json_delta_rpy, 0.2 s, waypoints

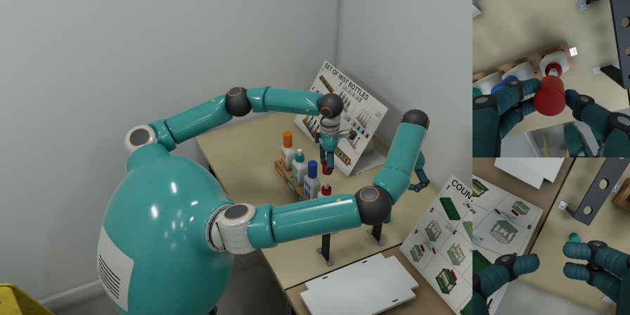R 585 -359 1033, 1 -1 -100, -21 98 -1, 22, tips 0 -20 129, 12 19 131, -12 19 130. L 499 -135 1034, 4 4 -100, -63 -77 -5, 23, tips 0 21 145, 12 -19 147, -12 -19 146. Base. Camera -435 -943 2078, 45 63 -63, 77 -63 -8

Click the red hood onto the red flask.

{"right": {"position": {"x": 0.0, "y": -0.2, "z": -0.1}, "thumb": {"thumb_x": 0.0, "thumb_y": -0.7, "thumb_z": 0.1}, "index": {"index_x": 0.0, "index_y": -0.1, "index_z": 0.1}, "middle": {"middle_x": 0.0, "middle_y": -0.4, "middle_z": 0.3}}, "left": {"position": {"x": 0.1, "y": -0.1, "z": 0.0}, "rotation": {"roll": 0.1, "pitch": 0.1, "yaw": 0.4}, "grip": 0.06, "thumb": {"thumb_x": 0.0, "thumb_y": -15.3, "thumb_z": -5.2}, "index": {"index_x": 0.0, "index_y": 13.2, "index_z": -4.2}, "middle": {"middle_x": 0.0, "middle_y": 10.3, "middle_z": -3.2}}, "base": {"forward": 0.1, "left": 0.0, "turn_left": 0.0}}
